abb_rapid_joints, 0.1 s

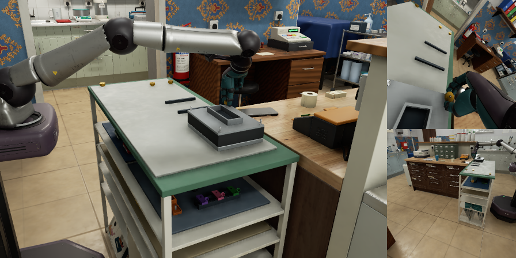R joints 19 65 14 29 24 88 -93, 711 -67 942, 0 0 -100, 20 98 0, 21, tips 15 29 125, 24 64 126, 6 65 126, -10 40 66, -22 39 59. Torso joints 610. Base. Camera 236 -1030 1294, 32 86 -40, 94 -34 2
MoveAbsJ [19.4,65.2,14.4,29.1,24.0,87.7,-93.2], vmax, fine, tool0;
g_MoveTo 20.6;
Set_thumb [15.1,28.9,124.9];
Set_index [23.7,64.4,126.2];
Set_middle [6.4,64.6,125.9];
Set_ring [-10.3,40.3,66.5];
Set_little [-21.6,38.8,59.4];
Set_torso [609.5];
Set_base [0.0,0.0,0.0];

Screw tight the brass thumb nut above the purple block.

MoveAbsJ [20.1,62.8,14.1,33.8,24.7,83.4,-91.2], vmax, fine, tool0;
g_MoveTo 3.2;
Set_thumb [16.6,43.9,119.8];
Set_index [22.7,55.5,123.2];
Set_middle [6.3,59.0,122.7];
Set_ring [-10.3,40.3,63.5];
Set_little [-20.6,39.9,57.4];
Set_base [0.0,0.1,0.0];
